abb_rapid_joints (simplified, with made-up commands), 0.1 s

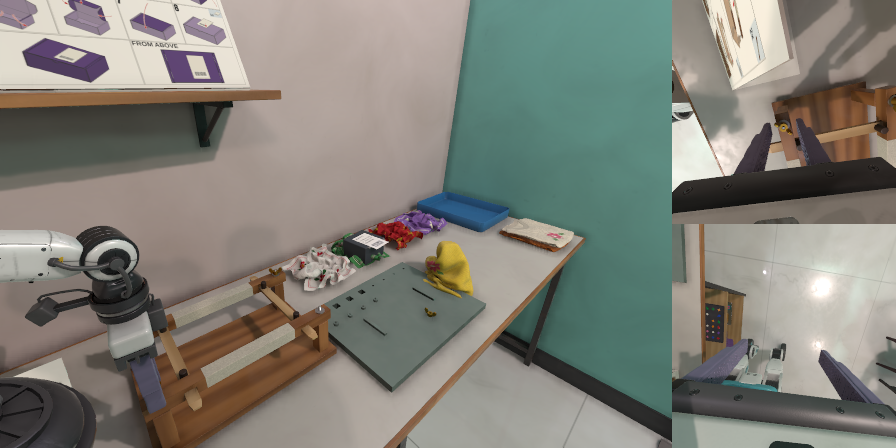R joints 135 32 -106 93 -52 98 -122, 416 -145 416, 0 0 -100, 0 -100 0, 128. L joints 65 135 -86 127 -84 69 166, 141 536 152, 0 0 -100, 11 99 0, 44. Torso joints 388. Base. Head 49 24. Camera 131 69 612, 60 69 -41, 75 -66 0
T_ROB_R: MoveAbsJ [135.0,31.8,-105.9,93.0,-52.1,97.7,-121.7], v10, fine, tool0;
T_ROB_R: g_MoveTo 128.0;
T_ROB_L: MoveAbsJ [65.4,134.5,-86.3,126.9,-84.5,68.5,165.8], v10, fine, tool0;
T_ROB_L: g_MoveTo 44.1;
Set_torso [388.2];
Set_base [0.0,0.0,0.0];
Set_head [48.7,24.1];

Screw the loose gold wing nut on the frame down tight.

T_ROB_L: MoveAbsJ [66.4,134.2,-86.6,126.7,-84.7,69.5,165.5], v40, fine, tool0;
T_ROB_L: g_MoveTo 4.1;
Set_base [-0.1,0.0,0.0];
